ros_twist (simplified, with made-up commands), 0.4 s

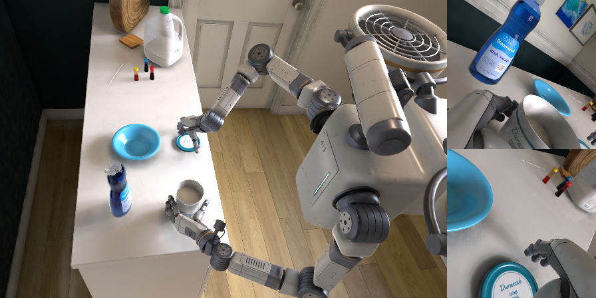R 428 -342 26, 1 1 -100, 50 -86 -1, 96, tips 15 -19 119, 21 113 120, 4 113 121, -13 113 118, -28 111 98. L 424 -46 62, -5 -96 -26, -100 5 0, 96, tips 15 12 123, 21 -106 124, 4 -106 125, -13 -107 122, -28 -104 102. Camera 491 500 1013, -16 -62 -77, -99 5 16

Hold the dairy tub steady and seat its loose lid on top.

right_twist: {linear: {x: 0.000, y: -0.001, z: -0.042}, angular: {x: 0.01, y: 0.00, z: 0.00}}
right_gripper: {position: 0.096}
right_thumb: {thumb_x: 0.000, thumb_y: 0.000, thumb_z: 0.000}
right_index: {index_x: 0.000, index_y: 0.000, index_z: 0.000}
right_middle: {middle_x: 0.000, middle_y: 0.000, middle_z: 0.000}
right_ring: {ring_x: 0.000, ring_y: 0.000, ring_z: 0.000}
right_little: {little_x: 0.000, little_y: 0.000, little_z: 0.000}
left_twist: {linear: {x: -0.001, y: -0.017, z: -0.005}, angular: {x: 0.00, y: 0.00, z: 0.00}}
left_gripper: {position: 0.096}
left_thumb: {thumb_x: 0.000, thumb_y: 0.000, thumb_z: 0.000}
left_index: {index_x: 0.000, index_y: 0.000, index_z: 0.000}
left_middle: {middle_x: 0.000, middle_y: 0.000, middle_z: 0.000}
left_ring: {ring_x: 0.000, ring_y: 0.000, ring_z: 0.000}
left_little: {little_x: 0.000, little_y: 0.000, little_z: 0.000}
